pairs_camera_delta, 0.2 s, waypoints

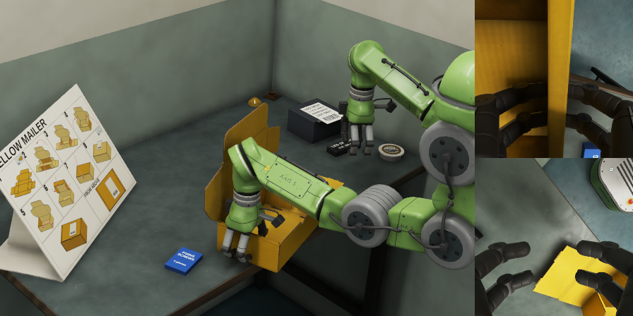R 301 -23 1968, -3 86 50, 8 50 -86, 47, tips 19 -32 130, 18 31 131, -18 32 130, -18 -31 131. L 16 220 1738, -3 86 50, -50 42 -76, 8, tips 19 13 131, 18 -11 131, -18 -11 131, -18 12 131. Base. Camera 1876, 3 -86 -50

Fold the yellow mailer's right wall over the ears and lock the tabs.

R: position x=+1 y=+0 z=+1 grip=+1 thumb thumb_x=+0 thumb_y=+0 thumb_z=+1 index index_x=+0 index_y=+0 index_z=+0 middle middle_x=+0 middle_y=+0 middle_z=+1 ring ring_x=+0 ring_y=+0 ring_z=+0 | L: position x=+18 y=-19 z=+34 rotation rx=-0.2 ry=+4.8 rz=+2.7 grip=-8 thumb thumb_x=+0 thumb_y=-14 thumb_z=-10 index index_x=+0 index_y=+23 index_z=-16 middle middle_x=+0 middle_y=+23 middle_z=-17 ring ring_x=+0 ring_y=-23 ring_z=-16 | base forward=+0 left=+0 turn_left=+0.0
